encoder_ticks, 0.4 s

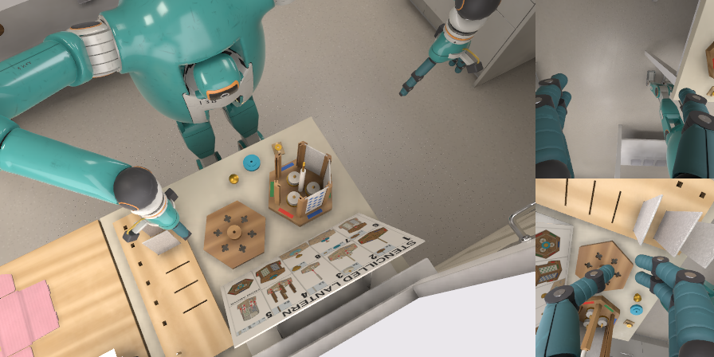R joints 133 76 -119 112 -65 69 26, 429 -253 1040, 3 1 -100, -93 -38 -3, 24, tips 0 -21 145, 12 20 146, -12 20 147. L joints 92 96 -65 97 -73 101 -65, 416 432 1107, 0 0 -100, 0 -100 0, 126, tips 0 75 145, 12 -74 147, -12 -74 147. Torso joints 475. Base. Camera 733 -149 1885, -33 15 -93, 47 88 -3
3556,2917,689,3321,1313,2834,2345,24,0,-21,145,12,20,146,-12,20,147,3096,3142,1308,3154,1215,3197,1308,126,0,75,145,12,-74,147,-12,-74,147,475,0,0,2048

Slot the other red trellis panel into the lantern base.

3558,3005,636,3352,1260,2827,2535,24,0,-21,145,12,20,146,-12,20,147,3094,3140,1307,3152,1213,3196,1307,126,0,75,145,12,-74,147,-12,-74,147,476,0,0,2048
